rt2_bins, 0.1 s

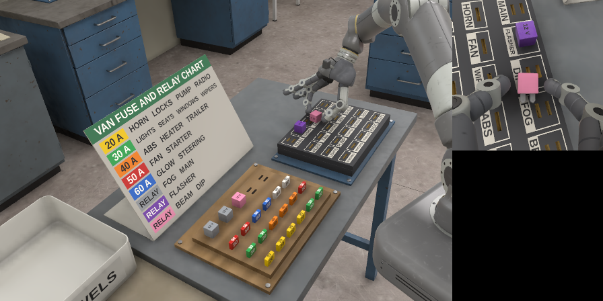R 660 -199 48, 2 61 -79, 100 6 7, 45, tips 0 -35 176, 30 122 160, 0 32 178, -30 122 159. Camera -207 689 799, 69 -43 -58, -58 -81 -9

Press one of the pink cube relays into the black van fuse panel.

0 128 129 128 115 127 128 181 128 128 128 128 128 128 128 128 128 128 128 128
